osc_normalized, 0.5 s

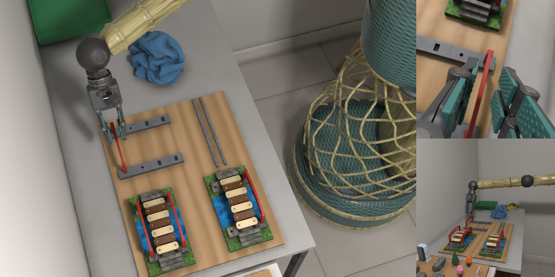R 918 308 936, -16 53 -83, 96 28 -1, 26. Camera 710 1081 2299, -3 -48 -88, -100 3 2

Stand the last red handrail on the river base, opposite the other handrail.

[0.007, -0.004, -0.045, 0.000, 0.000, 0.000, 0.54]
